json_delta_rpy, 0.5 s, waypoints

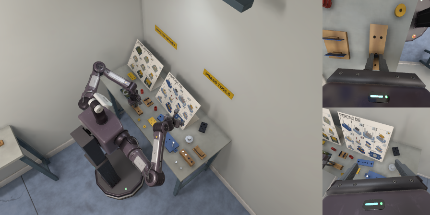R 437 -312 1208, 65 20 -73, 29 -96 0, 110. L 429 136 888, 0 -1 -100, -99 16 0, 15. Base. Camera -188 -745 2591, 38 35 -85, 69 -72 1

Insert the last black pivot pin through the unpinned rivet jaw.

{"right": {"position": {"x": 0.1, "y": 0.2, "z": 0.0}, "rotation": {"roll": -0.1, "pitch": 0.0, "yaw": 0.0}}, "left": {"position": {"x": 0.2, "y": -0.8, "z": 10.5}, "grip": 0.00}}
